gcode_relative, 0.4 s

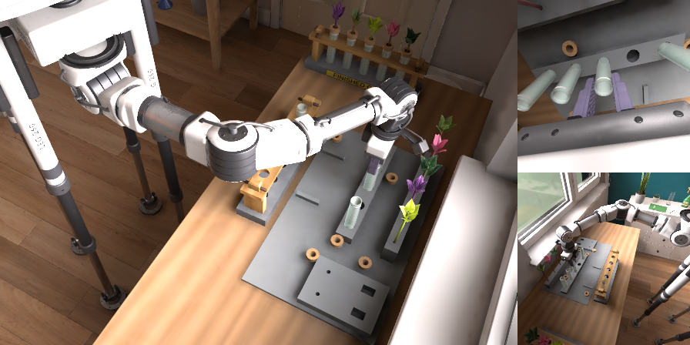R 654 453 905, 0 0 -100, 42 -91 0, 24. Base. Camera 1083 -234 1880, -47 37 -80, 60 80 1

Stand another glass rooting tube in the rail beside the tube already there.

G91 G1 X-0.2 Y0.0 Z17.2 A0.0 B0.0 C0.0 S20.8
